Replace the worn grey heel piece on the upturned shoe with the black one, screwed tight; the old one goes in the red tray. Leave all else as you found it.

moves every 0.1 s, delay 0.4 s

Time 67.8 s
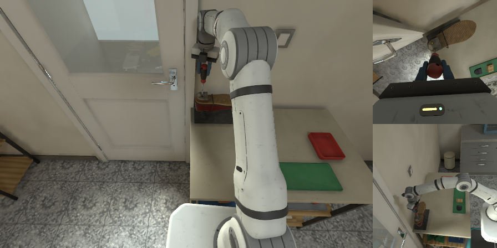C551 R523620430501600505599500488033e535545336 E505550

R500503502500436498500
R500503502500440499500
R500503501500461500500
R499503501500484500500
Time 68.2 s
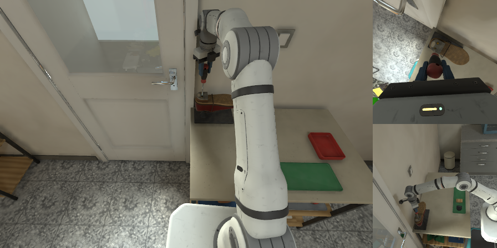C551 R524620430499600505571497570033e535545337 E505550

hold
hold
R500504501500478500500
R500505501500457499500
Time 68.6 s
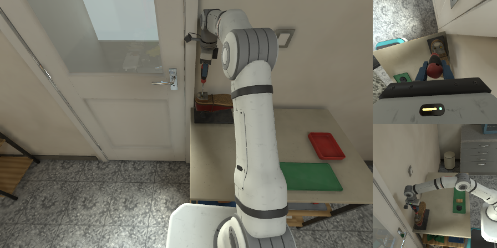C551 R524620430498600504512497599033e536546337 E505550

R500505502500446499500
R499505502500445499500
R499505502499445498500
R498505501500445498500
